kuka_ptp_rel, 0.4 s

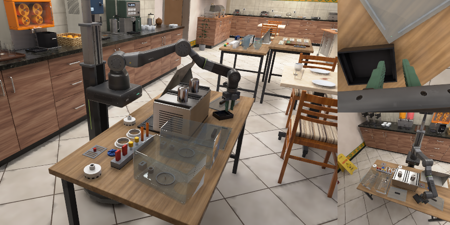R joints -22 82 24 0 73 62, 781 228 48, 0 0 -100, 64 77 1, 32. Torso joints 455. Base. Camera 1065 -1348 714, -38 83 -42, 90 43 4

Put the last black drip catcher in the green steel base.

PTP_REL {A1 0.07, A2 2.07, A3 -1.00, A4 -0.03, A5 -0.87, A6 -0.14}
